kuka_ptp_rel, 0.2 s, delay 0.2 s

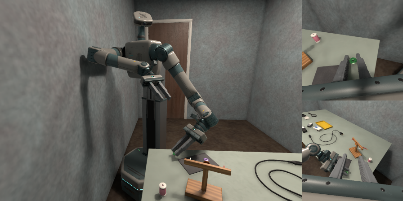R joints 89 -23 -105 95 28 -47 -101, 402 469 313, 28 80 -53, 94 -33 0, 39. L joints -22 28 39 94 -94 69 -72, 415 549 36, 71 -41 -58, -50 -87 0, 24. Torso joints 841. Camera 1018 867 503, -75 -60 -27, -62 78 -1

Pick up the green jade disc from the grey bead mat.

R: PTP_REL {A1 -0.06, A2 -0.02, A3 -0.04, A4 -0.05, A5 -0.04, A6 0.02, A7 0.00}
L: PTP_REL {A1 0.58, A2 -2.64, A3 -2.54, A4 4.02, A5 -4.44, A6 -1.06, A7 3.60}
L: GRIP(21.1)
